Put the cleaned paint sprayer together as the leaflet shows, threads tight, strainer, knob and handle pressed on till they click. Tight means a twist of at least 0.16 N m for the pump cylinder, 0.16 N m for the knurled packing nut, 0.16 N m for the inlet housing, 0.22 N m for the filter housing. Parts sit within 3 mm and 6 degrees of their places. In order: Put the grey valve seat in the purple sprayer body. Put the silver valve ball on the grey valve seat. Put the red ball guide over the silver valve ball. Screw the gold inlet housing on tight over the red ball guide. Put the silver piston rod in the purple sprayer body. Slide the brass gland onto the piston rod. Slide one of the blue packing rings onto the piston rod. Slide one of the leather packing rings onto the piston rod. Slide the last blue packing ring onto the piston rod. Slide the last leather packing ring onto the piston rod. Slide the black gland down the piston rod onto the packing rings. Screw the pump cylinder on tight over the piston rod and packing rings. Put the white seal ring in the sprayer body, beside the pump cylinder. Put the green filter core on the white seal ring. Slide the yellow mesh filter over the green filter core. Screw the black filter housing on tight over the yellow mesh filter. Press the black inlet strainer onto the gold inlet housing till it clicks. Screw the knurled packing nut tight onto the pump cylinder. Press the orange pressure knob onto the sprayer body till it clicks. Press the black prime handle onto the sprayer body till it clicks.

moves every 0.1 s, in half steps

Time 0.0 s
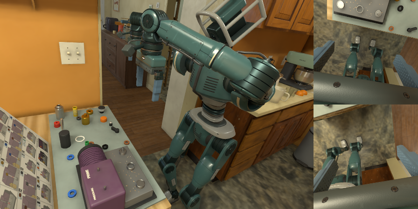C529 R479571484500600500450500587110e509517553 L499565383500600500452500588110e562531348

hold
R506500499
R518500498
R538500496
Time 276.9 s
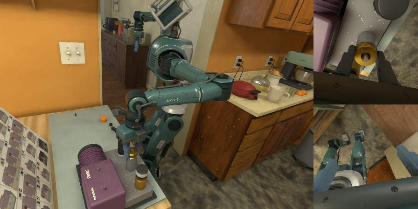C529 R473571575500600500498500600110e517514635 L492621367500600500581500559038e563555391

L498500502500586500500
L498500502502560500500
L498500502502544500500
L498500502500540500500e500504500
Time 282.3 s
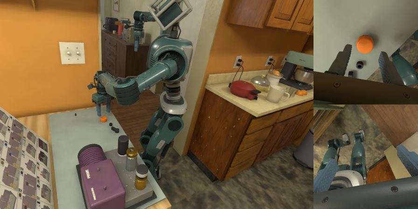C529 R473571575500600500498500600110e517514635 L443640458501600500561499579051e481572394

L500500500
hold
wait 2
L500514498
L498530498
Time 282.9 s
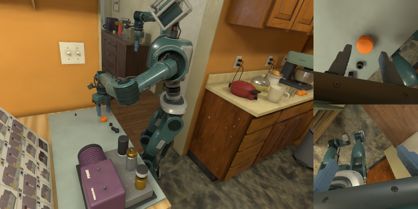C529 R473571575500600500498500600110e517514635 L443641458500600500561499579051e481572394

L498544500
L500546500
L500536500
L500520500
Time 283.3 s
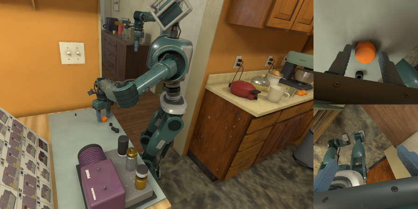C529 R473571575500600500498500600110e517514635 L443649458501600500561499579051e481576395

L500508500
hold
hold
L500500500500500500476
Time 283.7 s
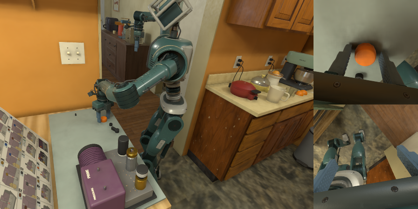C529 R473571575500600500498500600110e517514635 L443650458500600501561499579051e481576395

hold
hold
hold
hold
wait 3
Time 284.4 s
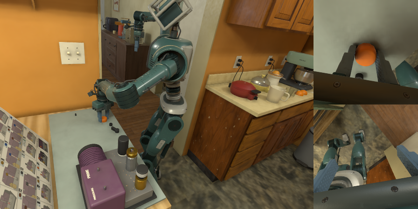C529 R473571575500600500498500600110e517514635 L443650458500600501561499579036e481576395

L500486500
L502466498
L503438486500496502500
L507422469500492502500
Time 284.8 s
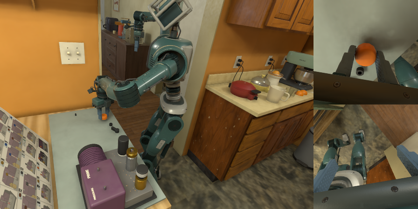C529 R473571575500600500498500600110e517514635 L443643457500600501560500580036e482574394

L516434440500484500500
L523454413500476498500
L526468397500472498500
L527472395500472500500
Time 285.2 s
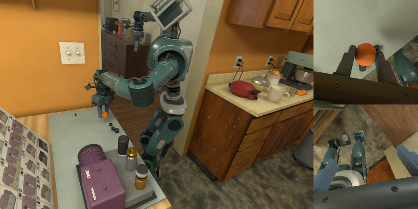C529 R473571575500600500498500600110e517514635 L447632440500600501547500588036e498567385

L527474395500472500500
L528476397500472498500
L527474395500472498500
L527474395498472500500
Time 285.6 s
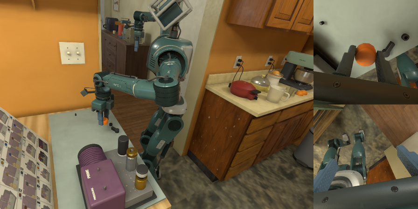C529 R473571575500600500498500600110e517514635 L453627418500600501528499596036e518561380

L527474395498472500500
L527474395500472500500e566486499
L525476395500472500500e559492504
L525478395500472500500e549496505
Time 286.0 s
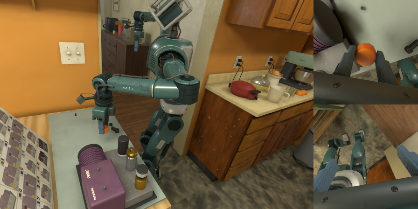C529 R473571575500600500498500600110e517514635 L459621396499600501508499600036e533557381

L527480395498470498500
L527482395498470500500
L527486393498472500500
L527488391500472500500
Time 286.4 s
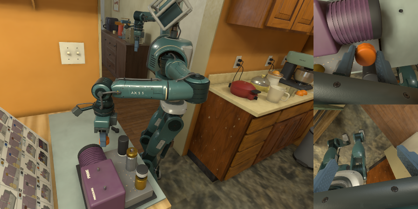C529 R473571575500600500498500600110e517514635 L465617373500600500486500599036e540556382

L527490393500470500500
L527492393498470500500
L527494393498472500500e490506497
L528496397498472498500e481510496
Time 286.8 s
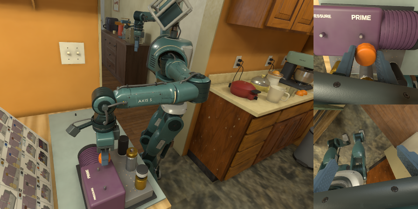C529 R473571575500600500498500600110e517514635 L470616353499600501468499595036e540556382

L523498407500474498500
L518498424498480500500
L513500446498486500500
L507500467498492500500
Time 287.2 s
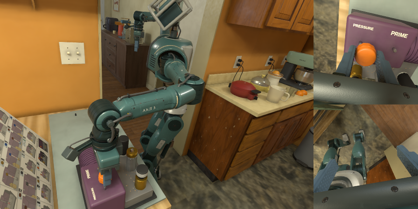C529 R473571575500600500498500600110e517514635 L475615335500600500452499588036e535557381

L503500486
hold
hold
L500510500
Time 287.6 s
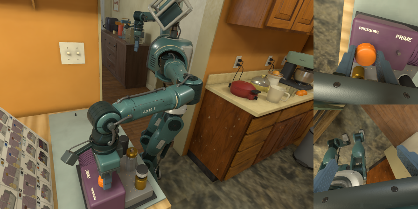C529 R473571575500600500498500600110e517514635 L476615332499600500450500587036e534557381

L500520498
L498522498
L498520500
L500518500
